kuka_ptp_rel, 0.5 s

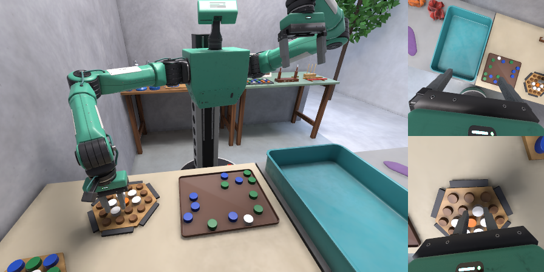R joints 96 66 -111 81 -85 75 15, 604 -542 822, -1 1 -100, -2 -100 -1, 35. L joints 117 22 -81 87 93 -102 63, 621 58 1230, 39 1 -92, -4 -100 -3, 110. Torso joints 559. Base. Camera 1081 -391 1313, -83 26 -50, 30 95 -1

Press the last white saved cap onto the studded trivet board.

R: PTP_REL {A1 1.61, A2 -9.36, A3 0.00, A4 1.06, A5 1.46, A6 1.02, A7 7.09}
R: GRIP(38.4)
L: PTP_REL {A1 -0.01, A2 -0.05, A3 -0.02, A4 -0.01, A5 -0.02, A6 0.01, A7 0.03}
